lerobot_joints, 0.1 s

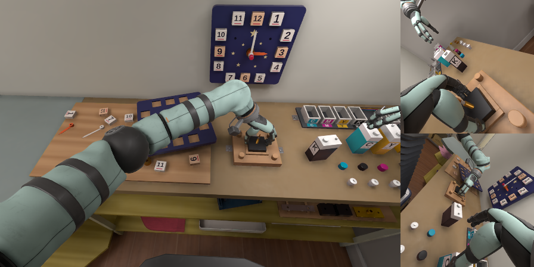R joints 34 83 -18 76 148 -96 -41, 473 -474 155, 0 0 -100, 41 91 0, 81, tips 13 -10 103, 18 89 104, 3 90 105. L joints 76 4 -53 53 99 -73 -18, 506 -160 43, -3 0 -100, 0 100 0, 50, tips 12 -7 105, 18 -69 105, 4 -69 106. Torso joints 225. Base. Head 3 44. Camera 151 1 541, 61 4 -79, 5 -100 -1
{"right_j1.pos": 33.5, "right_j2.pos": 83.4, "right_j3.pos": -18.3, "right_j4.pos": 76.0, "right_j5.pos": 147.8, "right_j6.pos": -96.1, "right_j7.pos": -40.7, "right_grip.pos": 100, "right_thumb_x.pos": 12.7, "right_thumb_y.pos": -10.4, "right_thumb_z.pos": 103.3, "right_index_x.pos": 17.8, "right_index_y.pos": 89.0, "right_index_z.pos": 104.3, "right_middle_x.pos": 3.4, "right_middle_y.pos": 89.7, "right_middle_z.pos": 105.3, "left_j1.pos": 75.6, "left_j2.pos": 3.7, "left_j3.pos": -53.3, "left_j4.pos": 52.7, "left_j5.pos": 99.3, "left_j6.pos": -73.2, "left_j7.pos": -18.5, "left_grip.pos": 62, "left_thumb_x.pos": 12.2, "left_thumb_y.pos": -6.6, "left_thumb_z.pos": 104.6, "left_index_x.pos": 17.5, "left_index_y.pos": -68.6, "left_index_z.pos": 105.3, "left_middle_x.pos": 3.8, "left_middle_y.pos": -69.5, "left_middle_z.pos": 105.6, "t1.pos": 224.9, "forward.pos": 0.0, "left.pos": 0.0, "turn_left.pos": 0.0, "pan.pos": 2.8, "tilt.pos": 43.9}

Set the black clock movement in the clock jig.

{"right_j1.pos": 33.5, "right_j2.pos": 83.4, "right_j3.pos": -18.3, "right_j4.pos": 76.0, "right_j5.pos": 147.8, "right_j6.pos": -96.1, "right_j7.pos": -40.7, "right_grip.pos": 100, "right_thumb_x.pos": 12.6, "right_thumb_y.pos": -10.3, "right_thumb_z.pos": 103.3, "right_index_x.pos": 17.8, "right_index_y.pos": 89.0, "right_index_z.pos": 104.3, "right_middle_x.pos": 3.4, "right_middle_y.pos": 89.6, "right_middle_z.pos": 105.3, "left_j1.pos": 75.6, "left_j2.pos": 3.6, "left_j3.pos": -53.3, "left_j4.pos": 52.6, "left_j5.pos": 99.4, "left_j6.pos": -73.2, "left_j7.pos": -18.6, "left_grip.pos": 45, "left_thumb_x.pos": 12.2, "left_thumb_y.pos": -5.6, "left_thumb_z.pos": 104.6, "left_index_x.pos": 17.5, "left_index_y.pos": -69.6, "left_index_z.pos": 105.3, "left_middle_x.pos": 3.8, "left_middle_y.pos": -70.5, "left_middle_z.pos": 105.6, "t1.pos": 224.8, "forward.pos": 0.2, "left.pos": 0.1, "turn_left.pos": 0.0, "pan.pos": 2.9, "tilt.pos": 43.9}
